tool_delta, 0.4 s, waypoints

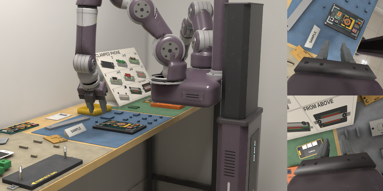R 92 397 2216, -48 83 28, 52 1 86, 39. L -170 345 1449, 12 83 54, 98 1 -22, 39. Base. Camera 455, 0 20 98, 100 0 0

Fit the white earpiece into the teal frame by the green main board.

R484531513501499498500 L500500500 B500500500
